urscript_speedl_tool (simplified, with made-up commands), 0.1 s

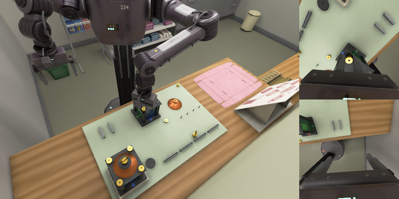R -350 475 484, 0 100 0, -86 0 -51, 110. L 7 657 461, 0 100 0, -91 0 41, 22. Base. Camera 818, 4 78 62, 100 -6 0

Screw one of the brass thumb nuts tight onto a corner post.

right: speedl(in_tool([0.000, 0.000, 0.000, 0.00, 0.00, 0.00]), a=5)
right: rq_move(0)
left: speedl(in_tool([0.003, 0.007, 0.000, 0.00, 0.00, 2.22]), a=5)
left: rq_move(216)
set_base([0.000, 0.000, 0.00])
